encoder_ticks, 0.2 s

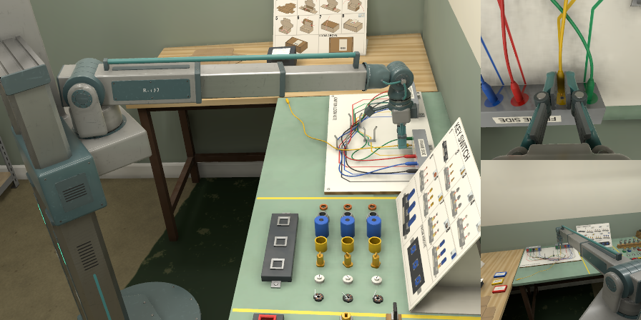R joints 27 83 217 216 -1 -79 13, 853 -414 58, 6 -4 -100, 64 77 0, 9. Torso joints 698. Base. Camera -263 -1523 1005, 38 76 -53, 85 -51 -12
2356,2997,217,216,2039,1145,2195,9,698,0,0,2048

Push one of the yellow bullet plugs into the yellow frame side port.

2358,2998,223,222,2039,1144,2193,0,698,0,0,2048
